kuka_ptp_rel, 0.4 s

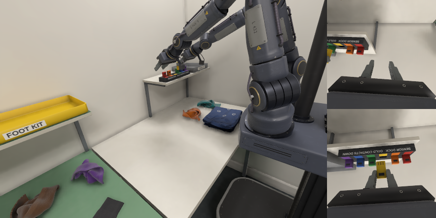R joints -64 43 -55 95 -20 9 40, 628 -53 423, 83 1 -55, -1 100 0, 27. L joints -46 26 -43 101 -6 7 2, 618 152 431, 81 -10 -57, 12 99 0, 43. Torso joints 552. Base. Camera -5 784 563, 65 -65 -41, -73 -67 -9

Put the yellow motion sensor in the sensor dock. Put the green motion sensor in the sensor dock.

R: PTP_REL {A1 5.40, A2 3.90, A3 3.83, A4 -5.68, A5 1.07, A6 0.24, A7 -0.31}
R: GRIP(0.7)
L: PTP_REL {A1 1.55, A2 -0.77, A3 1.58, A4 0.17, A5 -0.02, A6 -0.13, A7 -0.94}
